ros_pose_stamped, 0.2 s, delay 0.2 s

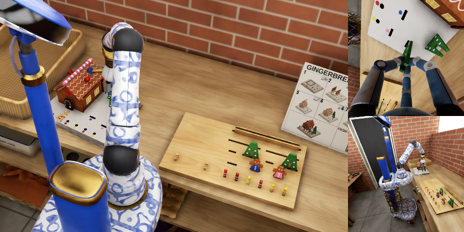R 469 248 950, -5 -1 -100, 99 -11 -5, 3, tips 0 -11 147, 6 6 145, -6 6 145. Base. Camera -697 -444 2216, 65 24 -72, 38 -92 3
pose: {position: {x: 0.4688, y: 0.2478, z: 0.9505}, orientation: {x: -0.743, y: -0.669, z: 0.022, w: 0.015}}
gripper: {position: 0.0030}
thumb: {thumb_x: 0.0000, thumb_y: -0.0108, thumb_z: 0.1467}
index: {index_x: 0.0063, index_y: 0.0062, index_z: 0.1449}
middle: {middle_x: -0.0063, middle_y: 0.0063, middle_z: 0.1447}
base: {forward: 0.0000, left: 0.0000, turn_left: 0.000}

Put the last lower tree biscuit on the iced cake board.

pose: {position: {x: 0.4687, y: 0.2516, z: 0.9402}, orientation: {x: -0.743, y: -0.669, z: 0.018, w: 0.016}}
gripper: {position: 0.0000}
thumb: {thumb_x: 0.0000, thumb_y: 0.0006, thumb_z: 0.1401}
index: {index_x: -0.0018, index_y: -0.0018, index_z: 0.1395}
middle: {middle_x: 0.0018, middle_y: -0.0017, middle_z: 0.1393}
base: {forward: 0.0000, left: -0.0001, turn_left: 0.000}
